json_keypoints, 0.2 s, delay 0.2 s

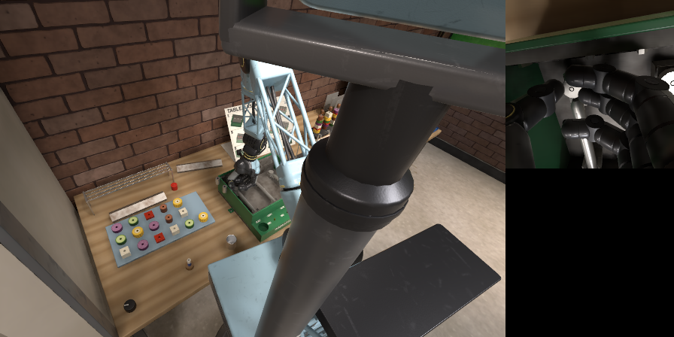R 617 -68 52, 0 18 -98, -2 -98 -18, 17, tips 0 -43 177, 30 -15 154, 0 -3 168, -30 -19 145. Base. Camera -126 310 947, 63 -37 -68, -43 -90 9
{"arm": {"points": [616.5, -89.4, 170.1, 616.9, -49.6, 55.4, 616.1, -85.8, 48.7], "thumb": [0.0, -43.4, 177.3], "index": [30.3, -15.1, 153.5], "middle": [0.0, -3.3, 168.2], "ring": [-30.3, -19.4, 145.0]}, "base": [0.0, 0.0, 0.000]}

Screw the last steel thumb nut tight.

{"arm": {"points": [613.2, -85.2, 166.9, 616.3, -52.8, 50.9, 613.9, -74.3, 46.9], "thumb": [0.0, -26.2, 174.6], "index": [30.3, -14.7, 153.8], "middle": [0.0, -15.9, 159.7], "ring": [-30.3, -19.5, 145.8]}, "base": [-0.1, 0.0, 0.000]}
